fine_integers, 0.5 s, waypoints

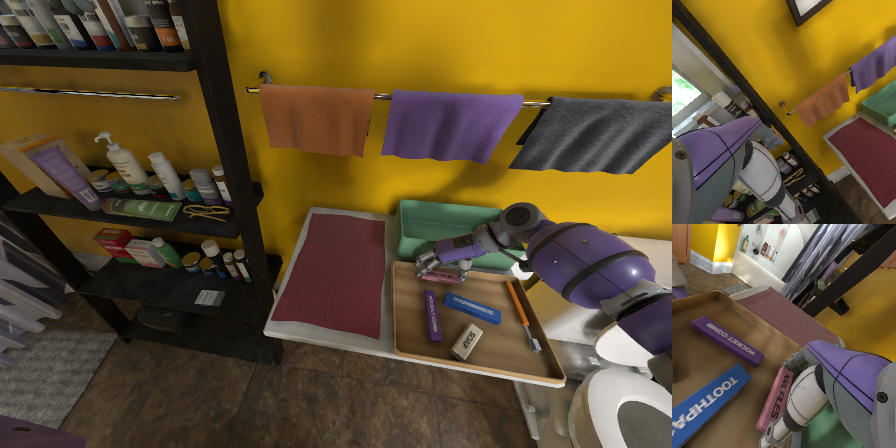R 544 -208 22, 0 0 -100, 4 100 0, 92, tips 15 -6 125, 23 103 125, 6 100 126, -10 41 58. L 390 322 538, 0 0 -100, -100 0 0, 96, tips 15 12 123, 21 -106 124, 4 -106 125, -13 -107 122. Base. Head 9 45. Camera 174 13 533, 70 11 -70, 16 -99 0
54372,-20782,2150,582,31401,17,9236,1495,-589,12463,2341,10260,12537,633,10033,12569,-987,4123,5755,39018,32157,53824,22214,-22212,3,9600,1500,1197,12309,2112,-10564,12424,399,-10618,12530,-1257,-10691,12154,0,0,0,1607,7790

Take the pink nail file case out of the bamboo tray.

53693,-19251,5518,600,31394,37,7802,1530,1044,12709,2283,9564,12737,628,9367,12625,-987,4206,5592,39008,32155,53842,22219,-22218,-3,9600,1500,1197,12309,2112,-10564,12424,399,-10618,12530,-1257,-10691,12154,0,37,0,1631,7789
